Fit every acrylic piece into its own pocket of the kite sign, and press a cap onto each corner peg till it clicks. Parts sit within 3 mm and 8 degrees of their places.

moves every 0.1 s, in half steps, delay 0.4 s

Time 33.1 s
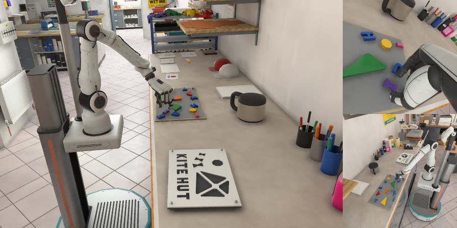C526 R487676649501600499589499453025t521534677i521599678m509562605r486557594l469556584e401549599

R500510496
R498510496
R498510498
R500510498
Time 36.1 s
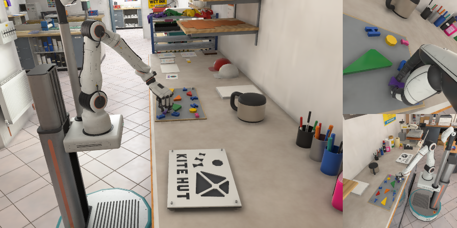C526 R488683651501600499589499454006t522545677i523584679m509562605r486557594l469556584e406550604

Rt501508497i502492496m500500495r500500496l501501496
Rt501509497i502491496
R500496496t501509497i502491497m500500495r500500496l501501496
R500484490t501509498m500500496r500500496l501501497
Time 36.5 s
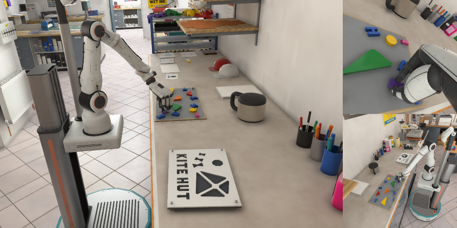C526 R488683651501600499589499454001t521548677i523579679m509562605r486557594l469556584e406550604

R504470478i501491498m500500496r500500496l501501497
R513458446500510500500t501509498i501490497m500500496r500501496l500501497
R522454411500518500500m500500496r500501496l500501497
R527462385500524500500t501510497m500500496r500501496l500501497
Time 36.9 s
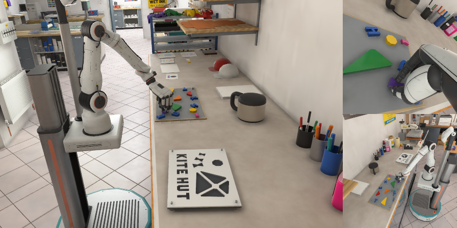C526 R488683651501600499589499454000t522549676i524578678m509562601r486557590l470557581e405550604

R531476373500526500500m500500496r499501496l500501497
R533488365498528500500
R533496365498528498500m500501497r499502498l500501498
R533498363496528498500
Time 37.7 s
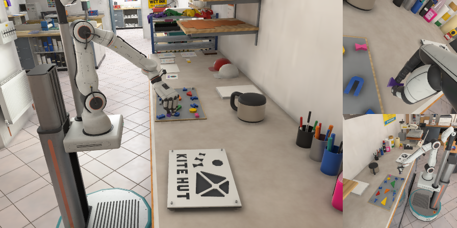C526 R498672613500600501574501433000t522549676i523577678m509563591r486559580l469560573e395548591

R533500365494528498500
R533500365494528498500
R533498365496528498500
R533498365496528498500
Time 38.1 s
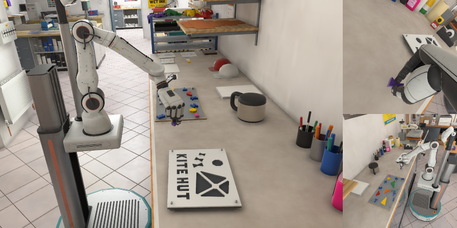C526 R504672587500600502561502421000t522549676i523577678m509564589r486561580l469560572e398548591

R533498363494528498500
R533500367494526498500
R533500367496526498500
R531502373496526498500
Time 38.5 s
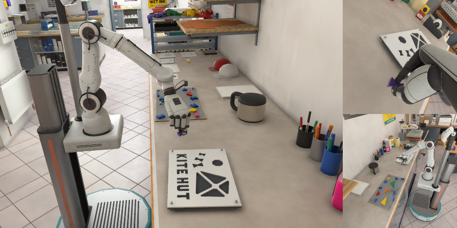C526 R512672555500600502542502409000t522549676i523577678m509564589r486561579l469560572e408549590

R529504379496526500500
R524508403494520500500
R518510424494516498500
R511510452496510498500
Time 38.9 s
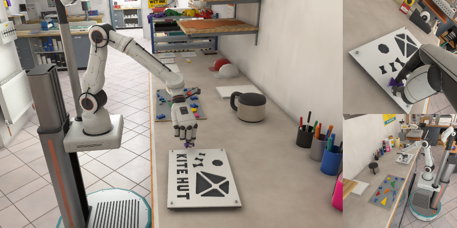C526 R519672527500600502524502403000t522549676i523577678m509564589r486561579l469560572e422553582

R505510472
R502506488
hold
hold
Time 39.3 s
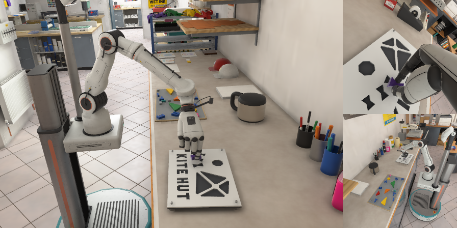C526 R525674505500600501508501400000t522549676i523577678m509564589r486561579l469560572e434559573

hold
hold
hold
R498498502
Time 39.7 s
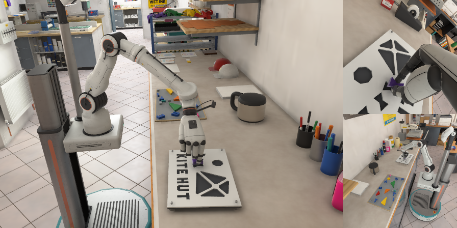C526 R526675501500600500507500400000t522549676i523577678m509564589r486561579l469560572e436561571

R498498504
hold
hold
hold
R500500502
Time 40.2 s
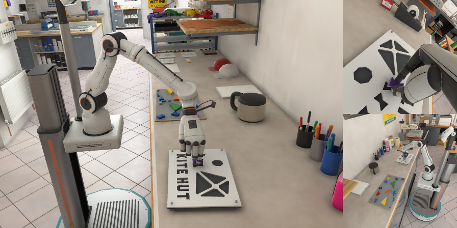C526 R526675501500600500507500400000t522549676i523577678m509564589r486561579l469560572e436561572

R500504504500498500500
R500508506
R500508506500496500500
R502506506
R500506502
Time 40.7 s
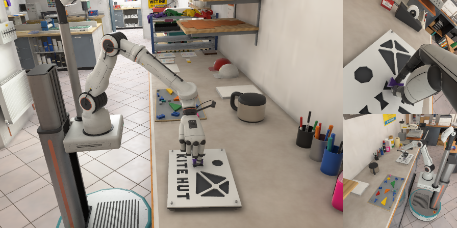C526 R526676501500600500507500400000t522549676i523577678m509564589r486561579l469560572e436561572

R498508500
R496510500
R498510502
hold
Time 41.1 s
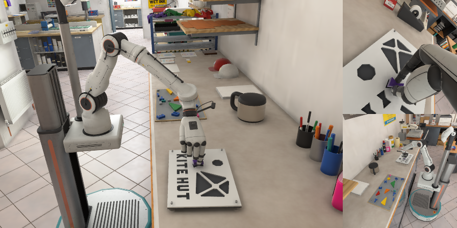C526 R526678503500600500509500400000t522549676i523577678m509564589r486561579l469560572e437561572

R498498500
hold
hold
hold
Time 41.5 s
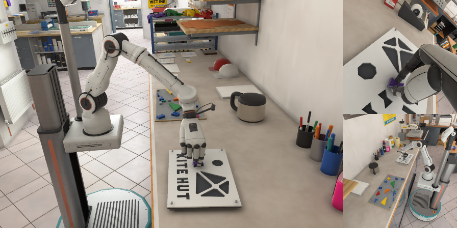C526 R526680502500600500509500400000t522549676i523577678m509564589r486561579l469560572e438562571

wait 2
Rt502510498i501491497
R498500502t501505499i501496499
Rt500500499i501500500
R498498502t500499500i500501500
R498494500t500499500i499502500
Rt500498500i499502500
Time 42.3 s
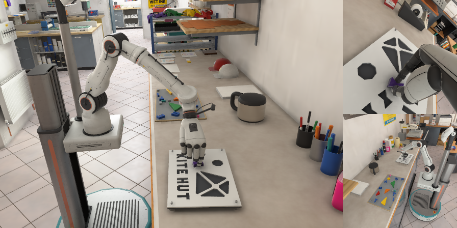C526 R526680502500600500509500400000t522549676i523577678m509564589r486561579l469560572e438562571

Rt500497500i499503500
Rt500492500i499512500m500501504r500499502l500499502
Rt500487500i499517500m500498509r500497509l501496505
Rt500488500i499516500m500495509r500498506l501497508
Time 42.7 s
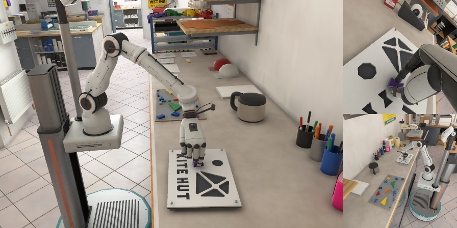C526 R526680502500600500509500400003t521547677i523579678m509564589r486561579l469560572e437562571

Rt500494500m500498508r500496506l500499504
Rt500499500m500502505r500497505l500500502
R498496504t500501500m499502505l500500502
R498486512t500497500i500504500r500500503
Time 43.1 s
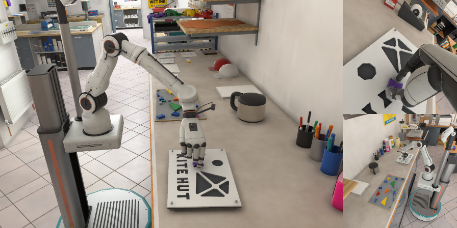C526 R526679502500600500509500400017t521539677i522590678m509564594r486559583l469558574e437562571

R501476526r500501502l501500502
R503470558m500499502r500501502l501500502
R504472592r500501502l501500502
R507478616l500500502
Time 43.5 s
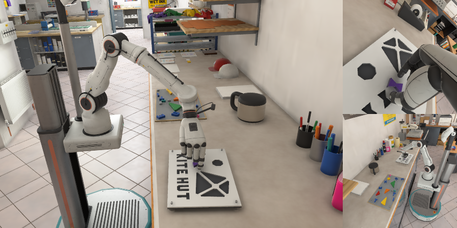C526 R526679503500600500509500400027t521533677i522599678m509563602r486555591l469557580e437562572

R509488626l500499502
R509494630
R509498630
R509500630
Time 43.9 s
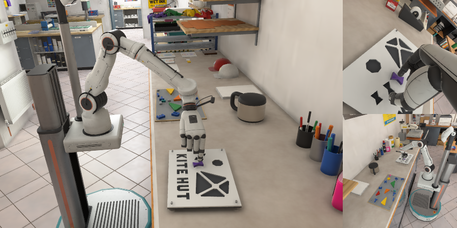C526 R527674514500600499509499400031t521530677i522603678m509562605r486556593l470556582e434559577

R507502628504500502500
R507502632
R509500630
R509500630
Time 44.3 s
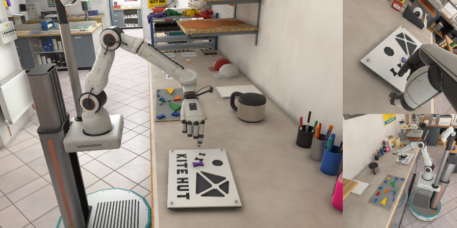C526 R529672542501600498509498400031t521530677i522603678m509561606r486557594l469556584e432557586

R509500630
R509500630
R509500628
R509502630
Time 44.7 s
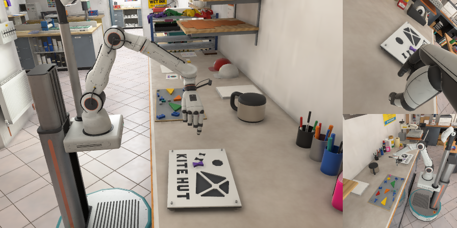C526 R531672569500600498509498400031t521530677i522603678m509561606r486557594l469556584e434557595

R509504630
R509506622
R507512612504502500500
R506518592
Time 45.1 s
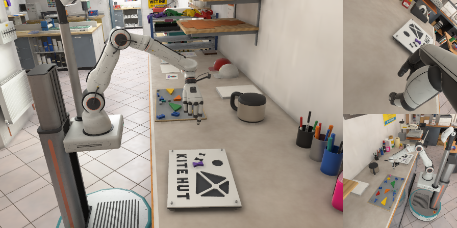C526 R533672594500600498508498400031t521530677i522603678m509561606r486557594l469556584e438560604

R506520570
R503518544
R500516522502498500500
hold
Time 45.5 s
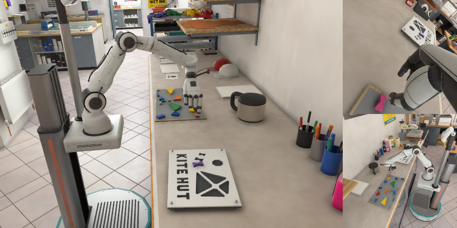C526 R536674624500600498508498400031t521530677i522603678m509561606r486557594l469556584e443567615

R498502500
hold
hold
hold
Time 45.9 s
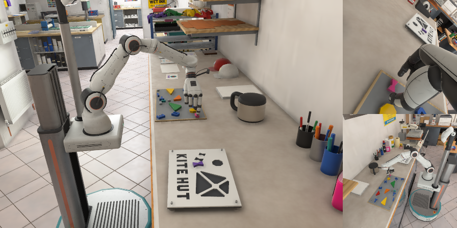C526 R536678635500600499508499400031t521530677i522603678m509561606r486557594l469556584e447572621

hold
R500498496
R500498494
hold
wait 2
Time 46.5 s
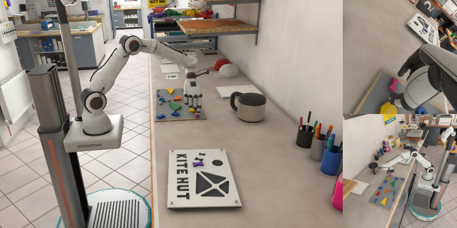C526 R536678635500600499508499400031t521530677i522603678m509561606r486557594l469556584e447572621

R498512498t500505500i499494500
R498524498
R498524498500502500500t500505500i500494500
R500510498t500504500i500493500
R500502498t500504500i500493500
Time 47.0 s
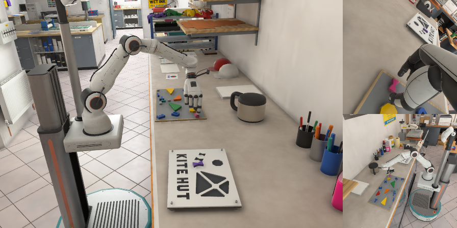C526 R537678635500600499508499400031t521530677i522603678m509561606r486557594l469556584e447572621

Rt500504500i500493499
Rt500504500i500493499
Rt500502500i500495499
Rt500505498i501493498m500501497r500501497l501500498
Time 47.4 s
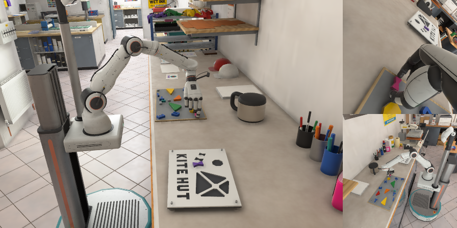C526 R537683635500600499507499400023t521535677i521597678m509561605r486557594l469556584e448573622

R498498498t501509497i502489497m500499495r500500496l501501496
Rt501510497m500500495r500500496
Rt501511498i501491498m500500495r500500496l501501496
R498494496m500500495r500500496l501501497
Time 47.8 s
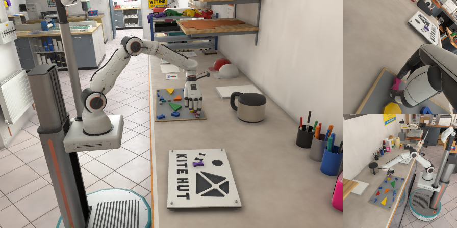C526 R537683635500600499507499400017t521538677i521592678m509561605r486557594l469556584e448573622

R498484490m500500496r500501496l501501497
R498470478500498500500m500500496r500501496l500501497
R495458446500488500500m500500496r500501496l500501497
R494454412500478500500m500500496r499501496l500501497
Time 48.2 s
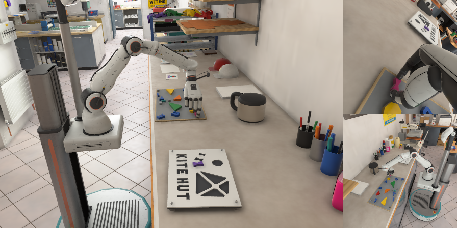C526 R537683635500600499507499400017t522538676i522590678m509561600r486557590l470556581e448573622

R491462386502472500500m500501496r499501497l500501497
R489474372500470500500
R489486366498468498500m500502498r500502498
R489494368498468498500
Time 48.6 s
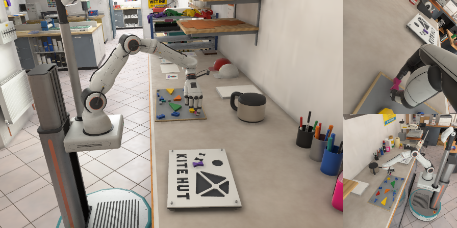C526 R537679632500600499509499400016t522538676i522590678m509562595r486558584l470558576e445569618

R489498366498470498500
R489498366498470498500
R489498366498470498500
R489498366498470498500
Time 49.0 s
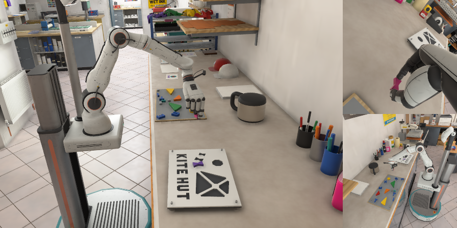C526 R535672603500600500534500406017t522538676i522590678m509563590r486559581l469559573e433558604

R491498366498468498500
R491496368498470498500
R489496378498474498500
R489498388498476496500
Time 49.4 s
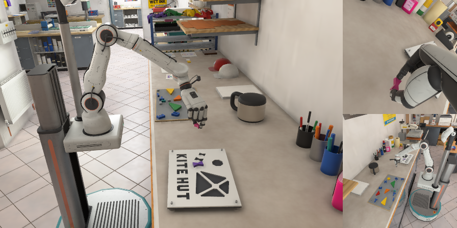C526 R533672575500600501555501416018t522538676i522591678m509564589r486560580l469559573e423553593

R494498404498478496500
R494500414498480498500
R494502422498482498500
R494504430498486498500
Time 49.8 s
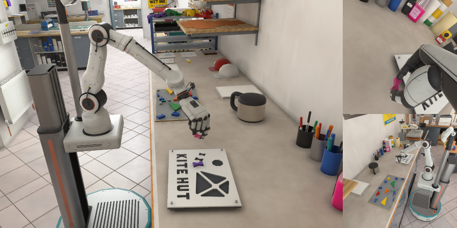C526 R531672548499600501573501431018t522538676i522591678m509564589r486560580l469559573e419552585

R495504436498488498500
R497506442498488498500
R495510452498488498500
R495510464498492500500
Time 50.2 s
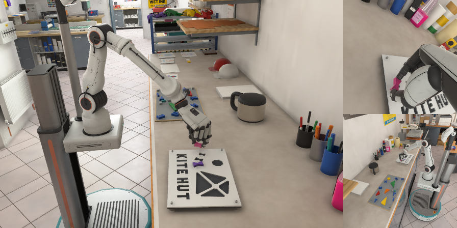C526 R530673529500600501583501444018t522538676i522591678m509564589r486560580l469559573e420553579

R495512476498496500500
R498508488
R498504496
hold
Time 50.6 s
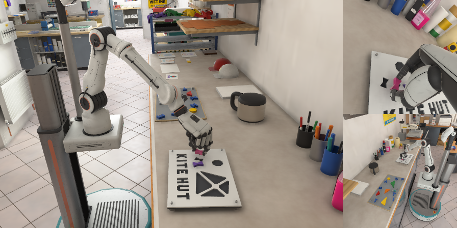C526 R530674518500600501587500451018t522538676i522591678m509564589r486560580l469559573e423555573

hold
hold
hold
R498498502
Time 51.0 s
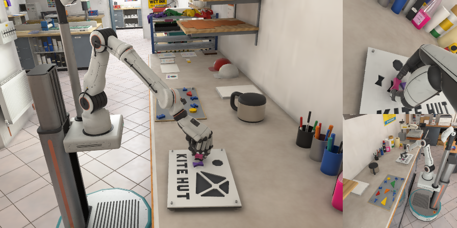C526 R529677513500600500589500454018t522538676i522591678m509564589r486560580l469559573e425556571

R498498504
hold
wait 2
R496500502
R494504502
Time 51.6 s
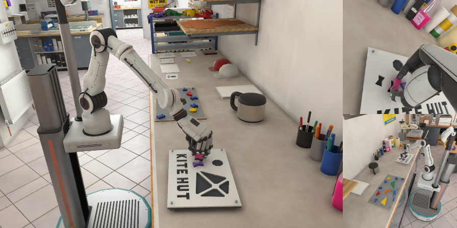C526 R529677514500600500588500453018t522538676i522591678m509564589r486560580l469559573e425556571

R494506502
R496508502
R500508502
R500508500
R498506500
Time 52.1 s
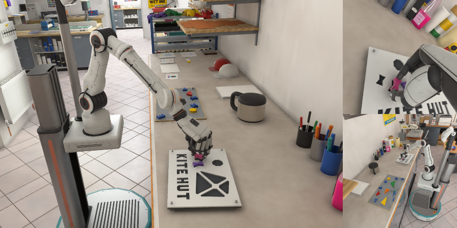C526 R529678514500600500589500453018t522538676i522591678m509564589r486560580l469559573e424556571

hold
hold
hold
Rt500505499i500495499
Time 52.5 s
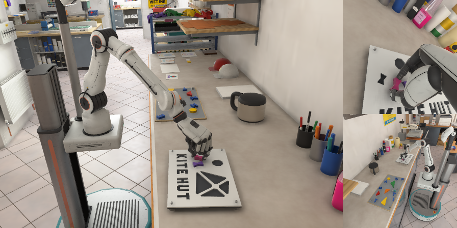C526 R529679514500600500589500453018t522538676i522591678m509564589r486560580l469559573e425556571

Rt500499500i500499500
R498496500i500501500
R498494500t500498500i500501500
R498494502t500498500i500502500
Rt500497500i500503500
Rt500495500i500508500m500498504r500500504l500499502
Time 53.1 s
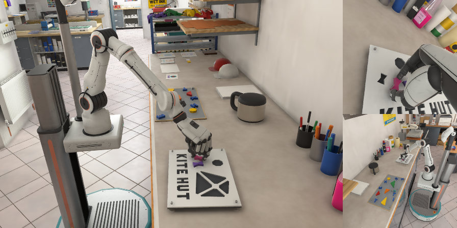C526 R529680514500600500588500453018t521538676i521591678m509564589r486560580l469559573e425556571

R500498500t500497500m500497506r500498505l501497508
Rm500497511r500496506l500499506
R498494504t500499500i500502499m500500509r500498507l500499503
R498484514t500494500i500507499m500501508r500499506l500500502
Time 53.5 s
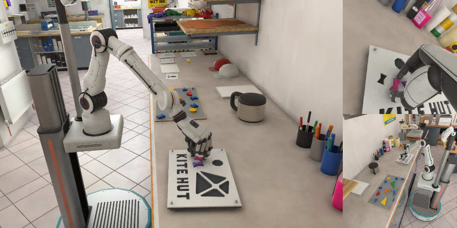C526 R529679514500600500588500453022t521535676i522594679m509564589r486560580l469559573e425556571

R499474534t500493500i500507500m500500503r500501505l500500502
R500472570m499501503r500500503l501500502
R500474602r500500503l501500502
R501480622l500500502
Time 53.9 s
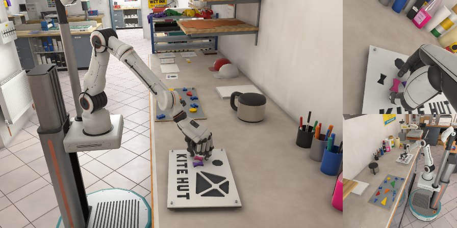C526 R529679514500600500589500453027t521532676i522601678m509561600r486557587l469557579e425556571

R503488630502502500500m500500501l500499502
R503496634
R501500638l501499501
R501502638
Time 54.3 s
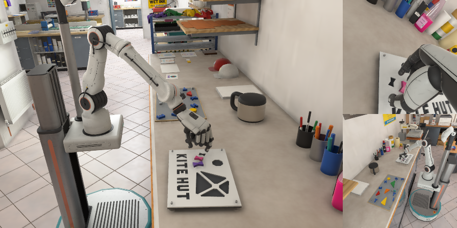C526 R529674525501600500588499453038t521526676i522608678m509562604r486557592l469557581e420553578

R501502636502500502500l501500501
R501502638
R501502636
R501502638504500502500
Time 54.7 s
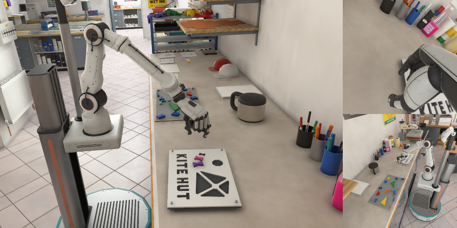C526 R530672556501600499588498452038t521525676i522608678m509562605r486557594l469556584e414550587

R501502636
R501500636
R501502636502500502500
R503502634
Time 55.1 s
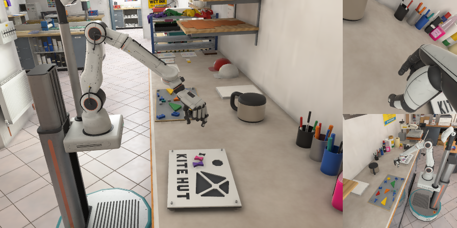C526 R530672585501600498588498452038t521525676i522608678m509562605r486557594l470556585e413550592

R501504632504500502500
R501508630
R501512616
R500518594502500500500
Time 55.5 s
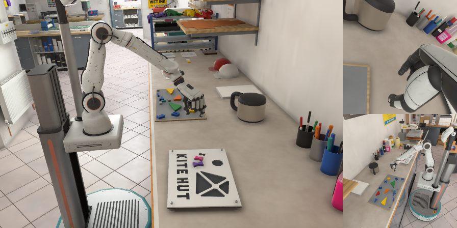C526 R531672611501600499587498451038t521525676i522608678m509562605r486557594l470556585e417551599

R500520572
R501518542
R500514518
R498508504
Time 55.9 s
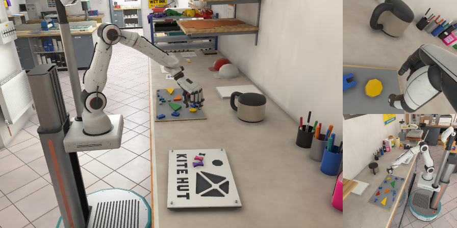C526 R531673639501600499587499451038t521525676i522608678m509562605r486557594l470556585e424555609

hold
R498498498502500500500
hold
R498500496t500504500i500496500
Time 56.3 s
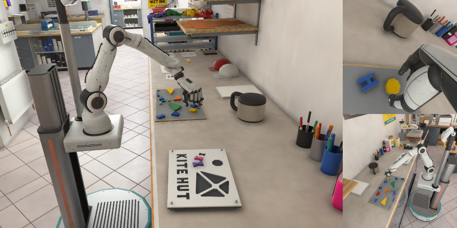C526 R532678653501600499587499450038t521525676i522608678m509562605r486557594l470556585e429559615

R498512496t500505500i500495500
R496524498500502500500t500505500i500495500
R496522498t500504500i499495500
R498512498t500504500i499495500
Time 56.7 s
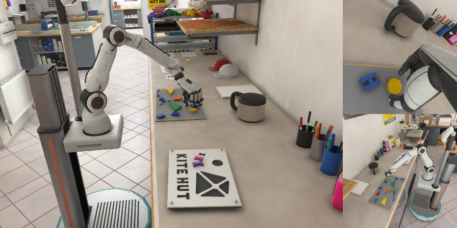C526 R532678653501600500587499450038t521525676i522608678m509562605r486557594l470556585e429559615

Rt500504500i500494500
Rt500503500i500500499
Rt500503500
Rt500501500i500496500
